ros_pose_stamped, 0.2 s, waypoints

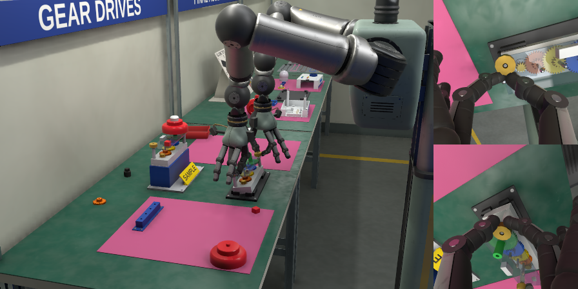R 404 -90 85, 0 -2 -100, -91 40 -1, 3, tips 0 -17 146, 23 87 141, 0 4 143, -23 78 145. L 443 94 84, -1 1 -100, -34 -94 -1, 0, tips 0 9 141, 23 -83 142, 0 -7 145, -23 -84 142. Base. Camera 115 1469 642, 26 -91 -32, -96 -27 -1
right_pose: {position: {x: 0.4044, y: -0.0901, z: 0.0849}, orientation: {x: 0.546, y: -0.838, z: 0.008, w: 0.004}}
right_gripper: {position: 0.0033}
right_thumb: {thumb_x: 0.0000, thumb_y: -0.0168, thumb_z: 0.1457}
right_index: {index_x: 0.0230, index_y: 0.0874, index_z: 0.1410}
right_middle: {middle_x: 0.0000, middle_y: 0.0042, middle_z: 0.1433}
right_ring: {ring_x: -0.0230, ring_y: 0.0785, ring_z: 0.1452}
left_pose: {position: {x: 0.4434, y: 0.0941, z: 0.0837}, orientation: {x: -0.985, y: 0.171, z: 0.008, w: 0.006}}
left_gripper: {position: 0.0000}
left_thumb: {thumb_x: 0.0000, thumb_y: 0.0086, thumb_z: 0.1406}
left_index: {index_x: 0.0230, index_y: -0.0832, index_z: 0.1422}
left_middle: {middle_x: 0.0000, middle_y: -0.0068, middle_z: 0.1454}
left_ring: {ring_x: -0.0230, ring_y: -0.0836, ring_z: 0.1424}
base: {forward: 0.0000, left: 0.0000, turn_left: 0.000}

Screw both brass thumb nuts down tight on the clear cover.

right_pose: {position: {x: 0.4044, y: -0.0804, z: 0.0832}, orientation: {x: 0.554, y: -0.832, z: 0.001, w: -0.001}}
right_gripper: {position: 0.0000}
right_thumb: {thumb_x: 0.0000, thumb_y: 0.0064, thumb_z: 0.1342}
right_index: {index_x: 0.0230, index_y: 0.0873, index_z: 0.1411}
right_middle: {middle_x: 0.0000, middle_y: -0.0190, middle_z: 0.1288}
right_ring: {ring_x: -0.0230, ring_y: 0.0793, ring_z: 0.1448}
left_pose: {position: {x: 0.4501, y: 0.0867, z: 0.0831}, orientation: {x: -0.994, y: 0.111, z: 0.001, w: 0.000}}
left_gripper: {position: 0.0192}
left_thumb: {thumb_x: 0.0000, thumb_y: 0.0236, thumb_z: 0.1446}
left_index: {index_x: 0.0230, index_y: -0.1012, index_z: 0.1312}
left_middle: {middle_x: 0.0000, middle_y: -0.0208, middle_z: 0.1464}
left_ring: {ring_x: -0.0230, ring_y: -0.0986, ring_z: 0.1324}
base: {forward: 0.0000, left: -0.0001, turn_left: 0.000}
